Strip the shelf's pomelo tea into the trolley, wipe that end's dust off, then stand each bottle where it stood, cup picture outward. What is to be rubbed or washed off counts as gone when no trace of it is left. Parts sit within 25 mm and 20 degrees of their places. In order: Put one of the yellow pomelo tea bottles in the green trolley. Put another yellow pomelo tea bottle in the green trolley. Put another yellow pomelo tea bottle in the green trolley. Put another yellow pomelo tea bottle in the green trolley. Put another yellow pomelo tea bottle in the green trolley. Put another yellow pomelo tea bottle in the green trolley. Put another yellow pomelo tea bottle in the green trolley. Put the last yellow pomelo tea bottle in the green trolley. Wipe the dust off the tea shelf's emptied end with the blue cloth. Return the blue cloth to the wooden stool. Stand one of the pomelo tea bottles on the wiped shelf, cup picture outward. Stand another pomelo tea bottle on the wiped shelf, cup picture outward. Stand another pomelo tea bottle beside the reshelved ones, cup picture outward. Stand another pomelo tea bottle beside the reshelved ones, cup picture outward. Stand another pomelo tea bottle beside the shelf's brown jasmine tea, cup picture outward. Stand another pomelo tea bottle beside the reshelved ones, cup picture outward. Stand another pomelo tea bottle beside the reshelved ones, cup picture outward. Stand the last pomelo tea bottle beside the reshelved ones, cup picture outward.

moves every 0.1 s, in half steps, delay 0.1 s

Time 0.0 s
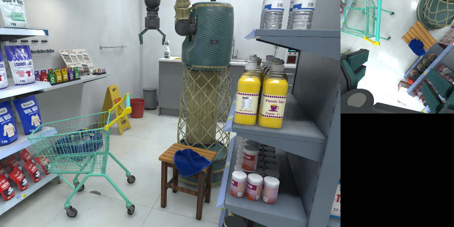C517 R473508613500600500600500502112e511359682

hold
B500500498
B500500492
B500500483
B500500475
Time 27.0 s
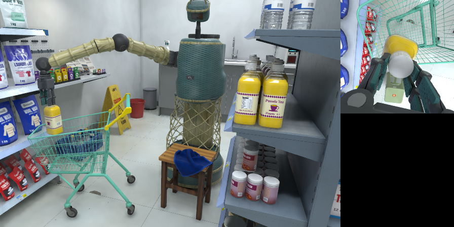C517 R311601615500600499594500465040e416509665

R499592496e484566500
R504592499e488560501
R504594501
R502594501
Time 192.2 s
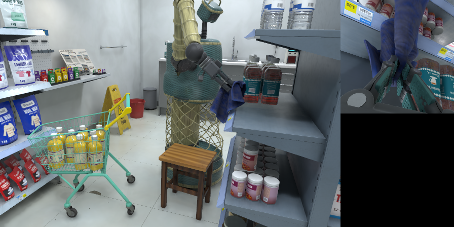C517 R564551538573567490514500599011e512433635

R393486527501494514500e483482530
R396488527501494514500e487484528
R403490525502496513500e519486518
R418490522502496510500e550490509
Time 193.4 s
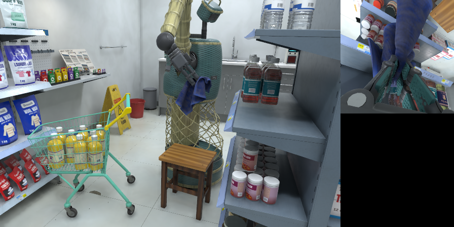C517 R530547546564577494509500600011e518429641

hold
R503498503
hold
hold
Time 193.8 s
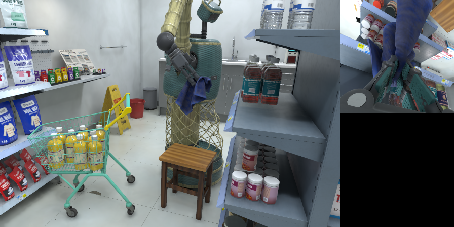C517 R530547546564577494509500600011e518429641

hold
R500500500
hold
hold
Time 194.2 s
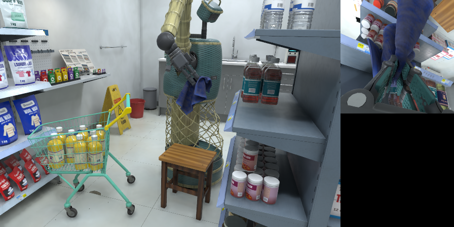C517 R530547546564577494509500600011e519429641

hold
hold
hold
hold
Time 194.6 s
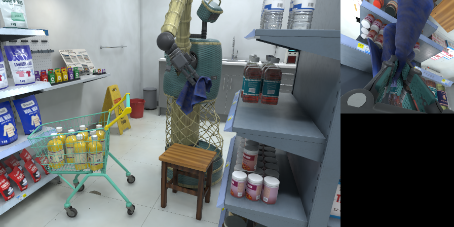C517 R530547546564577494509500600011e519429641

hold
hold
hold
hold
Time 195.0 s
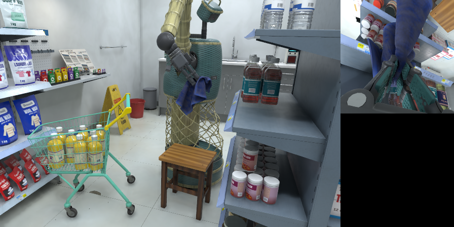C517 R530547546564577494509500600011e519429641

hold
hold
hold
hold
R499506507500498503500
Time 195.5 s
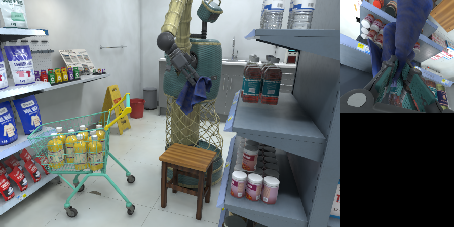C517 R530547546564577494509500600011e519429641

R497516513501496508500
R496532523501494517500
R494548532502492523500
R493564542501490530500e562506498
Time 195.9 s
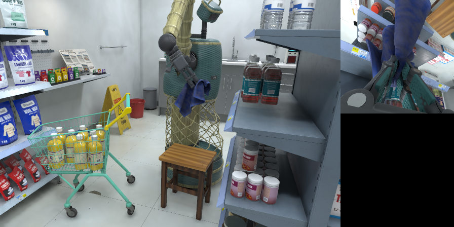C517 R529554551556583497505500600011e526429641

R493576549500488534500e574510497
R490584555501488535500e583516492
R492588556501488535500e584520490
R493592554500488534500e581526488
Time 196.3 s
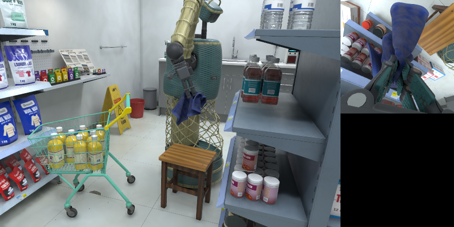C517 R527572562534594501497500600011e541432639

R493592552498490533500e574530484
R496592551498490530500
R497594550498490524500
R498594548498490521500e533536468
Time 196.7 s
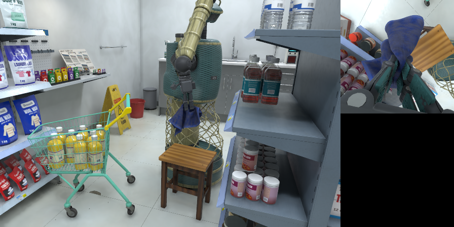C517 R526590572515599501490500600011e552437636

R500596547497492519500e518536463
R502594544498494514500e502538454
R505596544498494512500e482540448
R506596539499494507500e455542438
